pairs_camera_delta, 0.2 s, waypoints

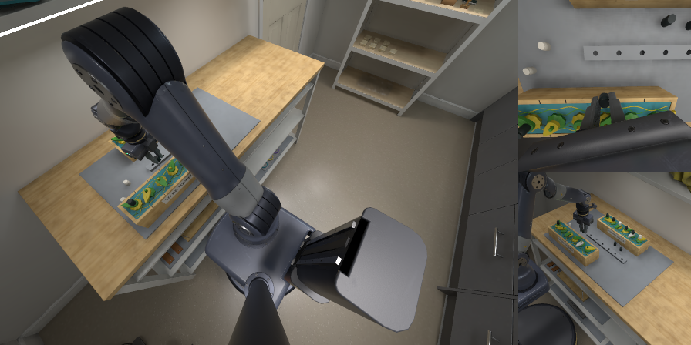R -391 -56 661, 0 47 88, 33 -83 44, 18. Base. Camera 674, 0 -47 -88

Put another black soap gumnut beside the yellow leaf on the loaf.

position x=-4 y=+37 z=-49 rotation rx=+0.0 ry=-1.1 rz=-2.2 grip=-5 | base forward=+0 left=+0 turn_left=+0.0
